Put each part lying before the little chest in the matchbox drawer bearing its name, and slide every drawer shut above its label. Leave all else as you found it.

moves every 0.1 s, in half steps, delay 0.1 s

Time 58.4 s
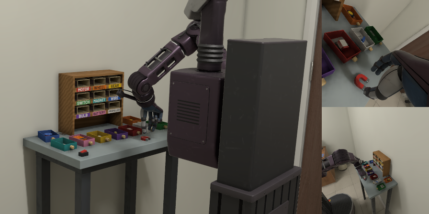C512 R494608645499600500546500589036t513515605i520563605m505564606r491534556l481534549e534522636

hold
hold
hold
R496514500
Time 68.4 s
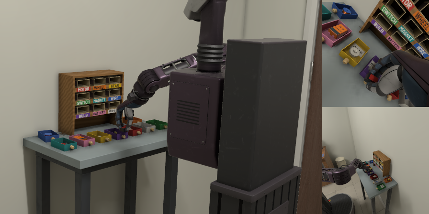C512 R476607647500600500426500567013t513526604i520552605m505552605r492534548l482535544e557544646

R560500607r499501499l500501499e579534495
R561502605e569526492
R560500607e556520490
R560500604e544512490
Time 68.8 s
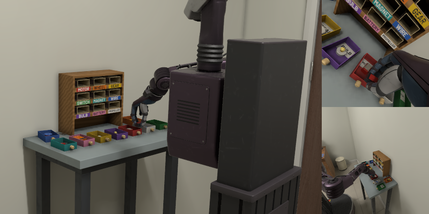C512 R489607671500600500426500567013t513526604i520552605m505552605r491535547l482536543e571549644

R558500606
R557502600
R550500586
R538500567
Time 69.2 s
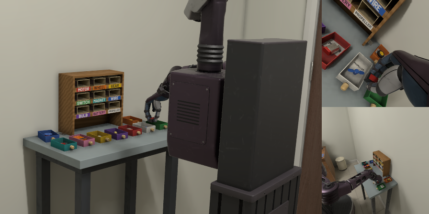C512 R499607688500600500426500567013t513526604i520552605m505552605r491535547l482536543e576551643

R521500537
hold
R500498500
R499498497500502500500
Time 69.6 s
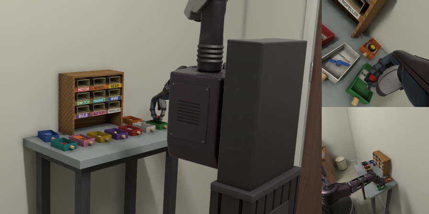C512 R502607693500600500426500567013t513526604i520552605m505552605r491535547l482536543e576552643

hold
hold
hold
R499512497
R500526496500502500500
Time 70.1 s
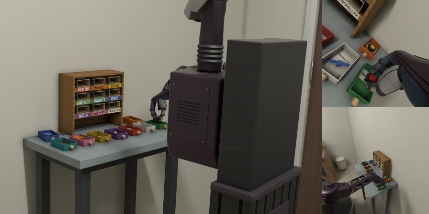C512 R502609693500600500426500567013t513526604i520552605m505552605r491535547l482536543e576552643

R500534496
R500530496
R499518497
hold
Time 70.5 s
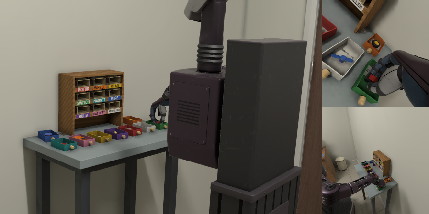C512 R502614693500600500427500568013t513526604i520552605m505552605r491535547l482536543e575554644

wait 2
R499500497t501506498i500497499m500497499
Rt500501500i500499500m500499500
Rt500498500i500502500m500502500
R499496497t500497500i500504500m500504500
R500474496
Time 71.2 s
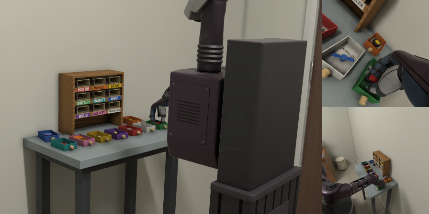C512 R502614693500600500427500568019t513523604i520555605m506555605r491535547l482536543e575554644

R498452489502498501500r500500501l500500501
R492454457504490505500m500501500r500499503l500498502
R486472425509482508500i500501500l501497503
R486490418508478510500t500499500r500499506l500499503
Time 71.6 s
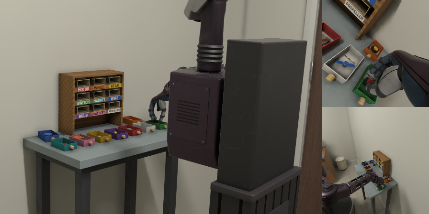C512 R500607684496600504422495562022t513522604i520557605m506557605r491534550l482533545e580553642

R488498429506482509500l500500502
R492502457l500500501
R496502481501496503500r500500502l500500501
Rl500500501
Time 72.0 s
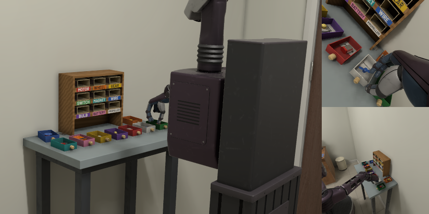C512 R499607677492600505418491557023t513522604i520557605m506557605r491533555l481533547e584555640

Rl501500501
Rl501500501
Rt500504500i500495500m500495500l501499502
hold
R498510496t500504500
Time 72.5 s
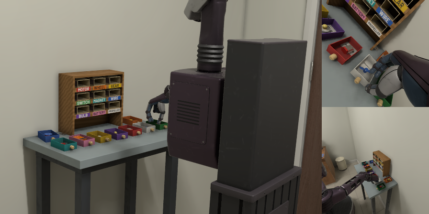C512 R499607677492600505418491557016t513524604i520554605m506553605r491533555l482533549e584555640

R494524491
R493534489t500507498i499497499m499497499r500501498l500501499
R494536491t500501500i500499500m500499500r500501500l500501500
R498528496t500504499i499497499m500497499r500500499
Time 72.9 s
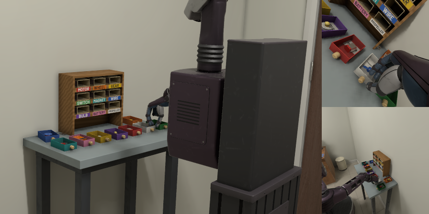C512 R498613675492600505418491557009t513529603i520551605m505550605r491534555l482533549e583556641

Rt500499500i500501500m500501500r500500501l500500501
Rt500498501
Rm500502501
hold
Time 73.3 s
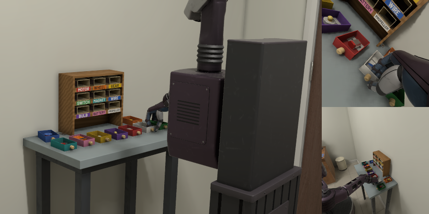C512 R498615675492600505418491557012t513527604i520552605m505551605r491534555l482533550e583556641

Rt500505500i500497500m500496500
R499500497m500495500
R498502499t500505500i500497500m500495500
Rt500504500i500496500m500495500
Rt500504500m500495500
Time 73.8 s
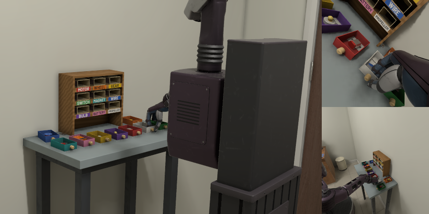C512 R498615675492600505418491557003t513532605i520548605m505546605r491534555l482533550e583556641

Rt500505500i500496500
R499496497t500503499i500499500m500499499
R499478497t501508497i499498499m500497498r500500499l500500499
R498452496t501514494i499495497m499494496r500500497l500500498
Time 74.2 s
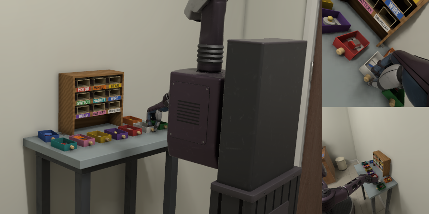C512 R498614675492600505418491557000t513533605i520547606m505544605r491534555l482533550e583556641

R486434489504504505500t501515494i499493497m499493496l501500498
R472432477508512510500r500500498l501500498
R455452467514520516500r500500498l501500498
R444476457518524521500r500500498
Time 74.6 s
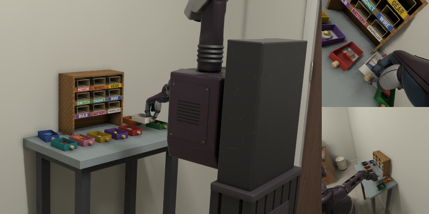C512 R494602673488599509422485560000t513535604i520546605m505544605r492534553l482533547e583555641

R439490454518526523500r500500498l500500498e454494516
R437490458517524525500e446494518
R438490475515520521500r500500498l500500498
R446494492509514515500
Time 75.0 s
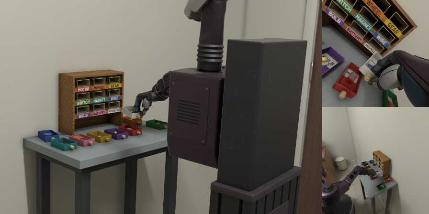C512 R482600665476594524436466569000t513535604i520546605m505544605r492534550l482533545e572554645

R466496502
Rr500501498l500501499
hold
hold
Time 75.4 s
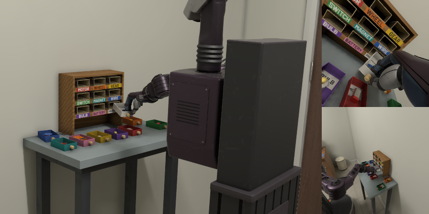C512 R476599666473592527441462571000t513535604i520546605m505544605r492535548l482534544e568553646

R500500500502496501500
R496498502505488503500
R494498506505484503500
R491498506
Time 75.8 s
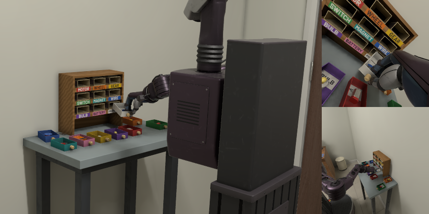C512 R476599666470591528438460568000t513535604i520546605m505544605r492535548l482534543e570554645

R492500505
R493500500501496498500
R496502500500492496500
R496500502497488493500
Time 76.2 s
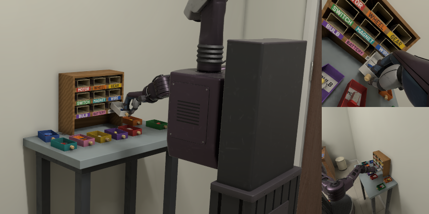C512 R474599667470591527435459564000t513535604i520546605m505544605r492535548l482534543e569554645

R496498502496486491500
R496496502495486490500
R496494502493488489500
R497490505491490487500i498492497r500501499l500501499
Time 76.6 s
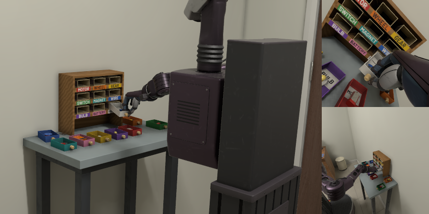C512 R474599668474594521426467559000t513535604i520546605m505543605r492535548l482534543e569552645

R498488506490492489500
R498488506492494490500
R497490508492494490500e491478499
R496490507492494490500
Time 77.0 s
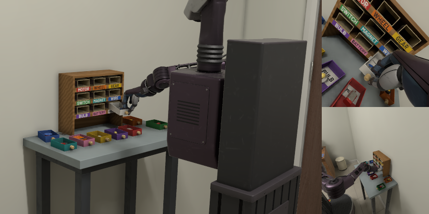C512 R474598669479597515422475557000t513535604i520546605m505543605r492536547l482535542e567548645

R496488507494494491500
R496490507495494492500
R496492510494494494500
R495492508496496495500
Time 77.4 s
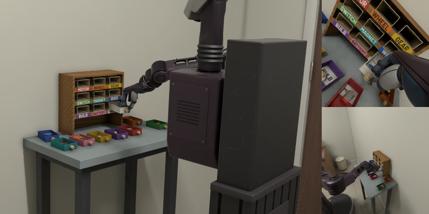C512 R473596672485598509418483554000t513535604i520546605m505543605r492536547l482535542e565546645

R495492508
R495494508
R495496508
R493498507
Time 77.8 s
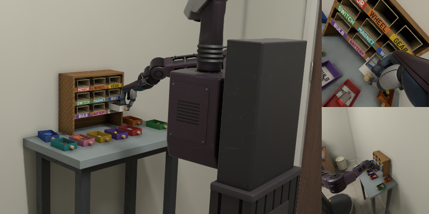C512 R472595673486599508417484554000t513535604i520546605m505543605r492536547l482535542e563545645

R491498506
R491498506
R491498506
R493498503
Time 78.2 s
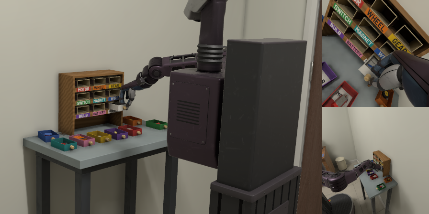C512 R470595675486599508417484554000t513535604i520546605m505543605r492536547l482535542e561545646

hold
hold
Rt501512495i498493497m500495498
R502498497t500506498i499497499m500498499
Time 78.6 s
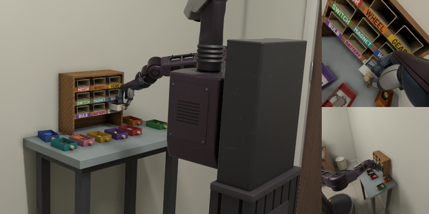C512 R470595676486599508417484554000t513535604i520546605m505543605r492536547l482535542e560545646

R501490498500496500500t500499500i500501500m500501500
R501480498502494501500t500497500i500503500m500502500
R503472495507500507500t500496500i500504500m500504500
R506472487512510515500t500494500i500506500m500507500r500499502l500499501
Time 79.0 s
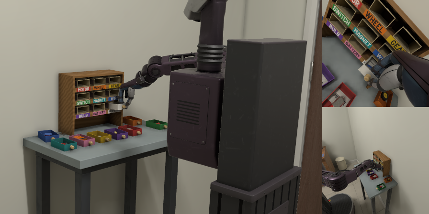C512 R470592676484598509417482552003t513532604i520549605m505546605r492536547l482535542e562544645

R514480474516516520500i500503500r500499505l500498504
R521492463517520522500m500503500r500499504l500499503
R525510457518522523500l500500504
R524522458520522525500r500500502l501499503
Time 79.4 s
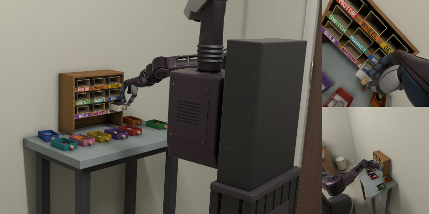C512 R473590670473593523428464559012t513527605i520552605m505551605r492534551l481534546e570548645

R515532472522514526500l501499503e520532498
R503536488519506522500r500500502l501499502e509530501
R486528508514500516500r500500502e491522504
R471514524l500500501
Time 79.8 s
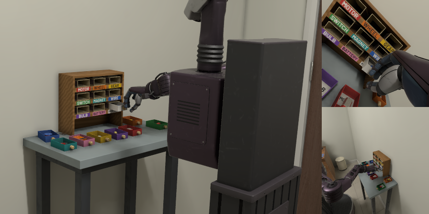C512 R475596667462586535438448559012t513527605i520552605m505551605r492534553l482533549e571554645

R455504538503500502500r500500502
R449498543502500501500
R460498534
R478498519
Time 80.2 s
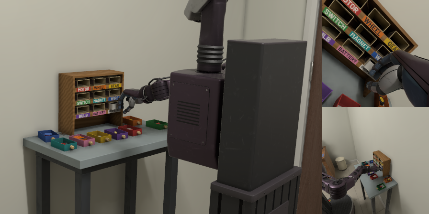C512 R466597676460584537439446557012t513527605i520552605m505551605r492534555l482533550e563554646

R493498507
Rm500502501
Ri500501501m500503501
hold
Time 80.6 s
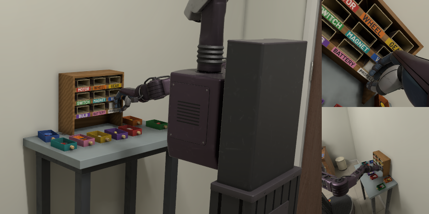C512 R465596677460584537439445557010t513527605i520550605m505550604r492534555l482533550e562554647

Rm500504501
R507500488i500502501
R526502467499500497500m500504502
R536508447492498490500i500501500m500501501e529492495
R532514435483498482500m500499500
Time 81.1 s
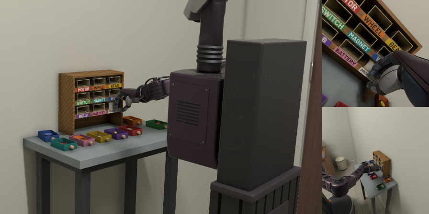C512 R468597673461585537438447557013t513527605i520552606m505554606r492534555l482533550e566554646

R521520430478496474500i500500499m500498499
R512526429474496470500
R508526434474496470500
R508526434474496470500
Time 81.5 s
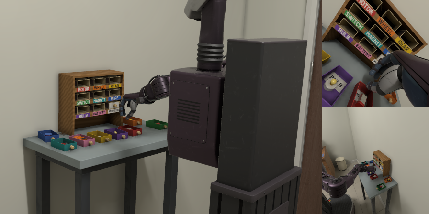C512 R472602660475594522429467563012t513527605i520552605m505552605r492534555l482533550e564550646

R508524439477496473500e474478500
R506520449481498478500e472478499
R504514467486500484500e481486500
R502506482
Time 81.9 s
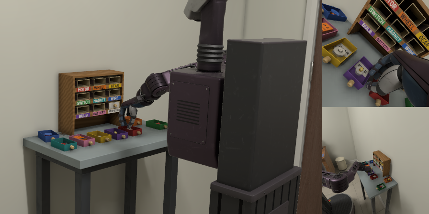C512 R474606648491599508424488565012t513527605i520552605m505552605r492534555l482533550e559547646

hold
hold
hold
R494516494500498500500
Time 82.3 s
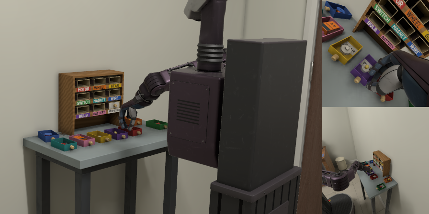C512 R475607647493600506424491565012t513527605i520552605m505552605r492534555l482533550e559547646

R492532490
R494540491
R497534493
R502530494
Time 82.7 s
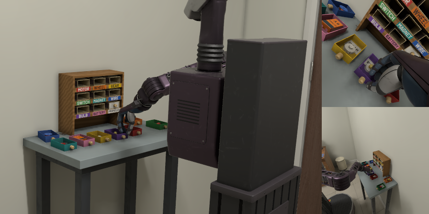C512 R473611646492599507424489564011t513527605i520552605m505549601r492534555l482533550e557549647

R503528495m501503505
Rm501503505
Rm501503506
Rm501504507
R503516495m501505507
R504500493m501506508
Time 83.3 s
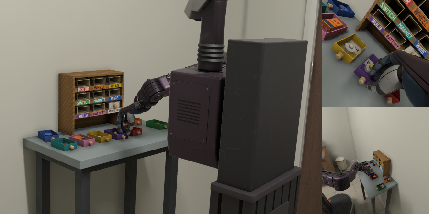C512 R473611646492599508424489564011t513527605i520552605m505549602r492534555l482533550e557549647

R502486494m501508508
R499478494m501508507
R496478495m501507504
R498484496m500500499
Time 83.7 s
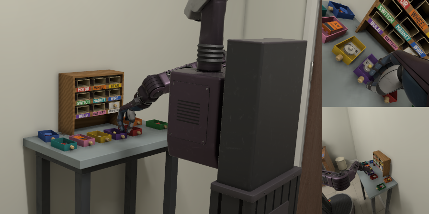C512 R473608646493600506424491564015t513527605i520552605m506557610r492534555l482533550e557548646

Rm499496496
Rm499495496
hold
R501502498m500499499
R498516499e497500501
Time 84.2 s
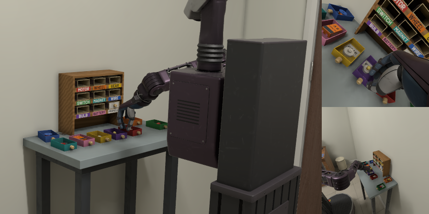C512 R473607646493600506424491564012t513527605i520552605m505552606r492534555l482533550e557547646

R496532500
R496538500
R498534499
R501520498
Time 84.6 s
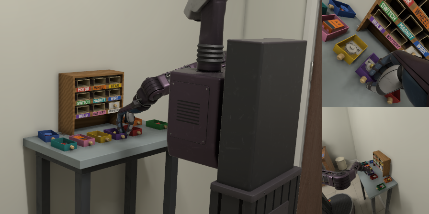C512 R473613646493600506424491564012t513527605i520552605m505552605r492534555l482533550e556549647

hold
R499500497
hold
hold
hold
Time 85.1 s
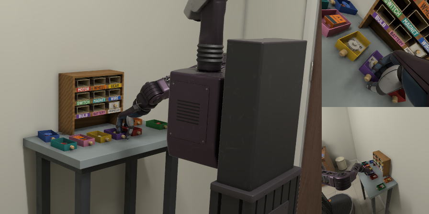C512 R473615646493600506424491564012t513527605i520552605m505552605r492534555l482533550e555550647

R501500498t500505500i500496500m500495500
R501502498
Rt500505500i500496500m500494500
Rt500505500i500496500m500494500
R498500499t500505500i500496500
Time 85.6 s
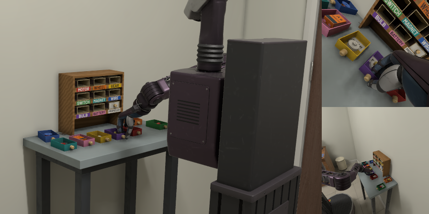C512 R473615646493600506424491564000t513533605i520547605m505544606r492534555l482533550e555550647

R498496499i500495500
R499478497t500503499i500498500m500498499
R498456496t501509497i499498499m500496498r500500499l500500499
R488436490504504505500t501515494i498495497m499494496r500500497l500500498
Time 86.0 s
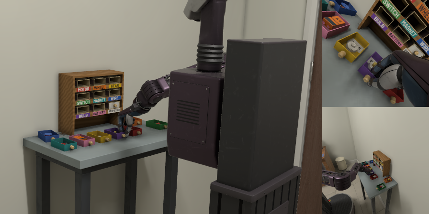C512 R473611646493600506424491564000t513533605i520546606m506543606r492534555l482533550e556549647

R474432481510508511500t502517493i498493497m499492496l501500498e482470495
R456450472515512517500t502515494r500500498l501500498
R441474465519514522500i499492497r500500498l501500498
R434488463522518526500m499491495r500500498l500500498
